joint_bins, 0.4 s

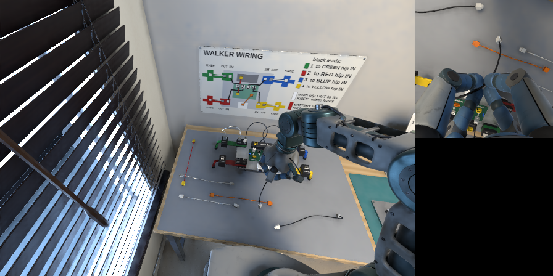R joints 75 -104 17 108 0 55 -38, 425 18 190, 0 0 -100, 38 92 0, 7, tips 0 -14 157, 14 0 158, 0 12 157, -15 0 158. Torso joints 578. Base. Camera 17 178 806, 65 13 -75, 19 -98 0

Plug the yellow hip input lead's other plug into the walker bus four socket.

131 122 111 140 128 132 90 10 128 128 128 128 128 128 128 128 128 128 128 128 128 128 128 128
